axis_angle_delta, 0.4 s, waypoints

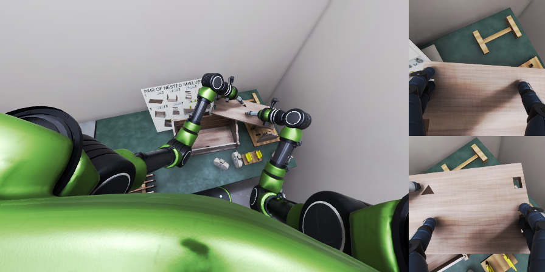R 556 -196 234, 52 2 -85, -6 -100 -6, 126, tips 0 -72 145, 12 71 147, -12 71 147. L 638 -19 232, 44 -12 -89, -12 -99 7, 126, tips 0 72 146, 12 -71 147, -12 -71 147. Base. Camera 93 12 861, 41 9 -91, 21 -98 0

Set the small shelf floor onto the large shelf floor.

right position: 0.0 -0.3 0.0; rotation: -0.87 0.17 -0.47 0.7; thumb: 0.0 0.0 0.0; middle: 0.0 2.2 -1.1
left position: 0.1 0.3 0.0; rotation: 0.97 -0.07 -0.23 0.6; gripper: 12.6; thumb: 0.0 0.0 0.0; index: 0.0 0.1 0.0; middle: 0.0 -2.1 -1.0
base: -1.4 0.9 -0.7
